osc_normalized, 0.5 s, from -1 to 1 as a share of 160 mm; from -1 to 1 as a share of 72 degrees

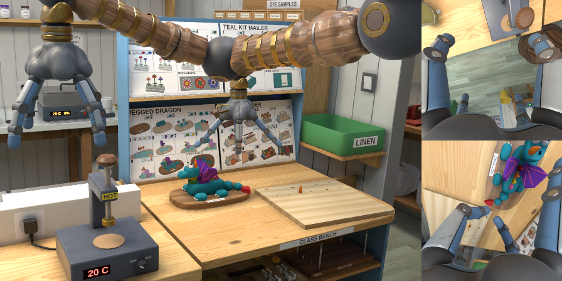R 663 -299 1057, -2 -4 -100, 53 -85 2, 18, tips 0 -19 179, 143 0 160, 0 19 179, -144 0 159. L 676 448 1259, 0 0 -100, 0 -100 0, 195, tips 0 110 179, 110 0 179, 0 -110 179, -110 0 179. Base. Camera -66 1056 1490, 51 -82 -26, -84 -54 4

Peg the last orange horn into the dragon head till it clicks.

[-0.501, -0.489, -0.099, 0.014, -0.018, -0.203, 0.81, 0.000, 0.000, 0.000, 0.007, 0.000, -0.007, 0.000, 0.000, 0.000, 0.000, 0.000, 0.000, -0.002, 0.000, 0.001, 0.000, 0.000, 0.000, -1.00, 0.000, 0.000, 0.000, 0.000, 0.000, 0.000, 0.000, 0.000, 0.000, 0.000, 0.000, 0.000, 0.000, 0.000, 0.000]
